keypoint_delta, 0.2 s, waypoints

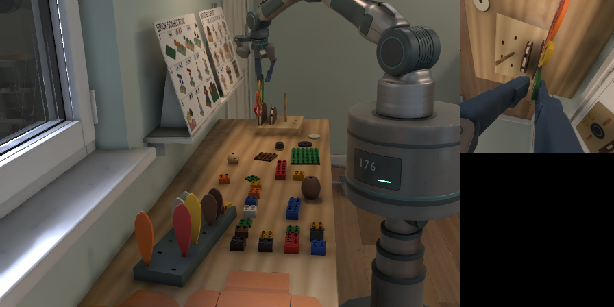R 113 365 2044, 3 98 17, -98 0 21, 15. Base. Camera 569, -1 31 95, 100 4 0

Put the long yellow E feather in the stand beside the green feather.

R496493499
